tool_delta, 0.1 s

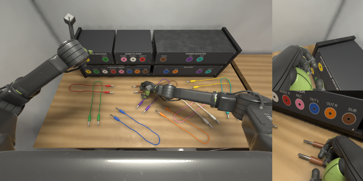R 31 644 376, -51 85 -8, -15 0 99, 14, tips 17 27 106, 17 67 108, 6 43 74, -10 40 66, -22 39 60. L -239 369 438, 24 66 71, 97 -17 -17, 14, tips 17 -26 106, 18 -67 108, 6 -43 75, -10 -40 66, -21 -39 60. Base. Head 0 58. Camera 641, 0 85 52, 100 0 0

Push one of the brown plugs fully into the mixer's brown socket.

R499500501500500500501t500500500i500500501m500500501r500500500l501500501 L500500500500500500501t500500500i500500500m500500500r501500500l501500500 B500500500
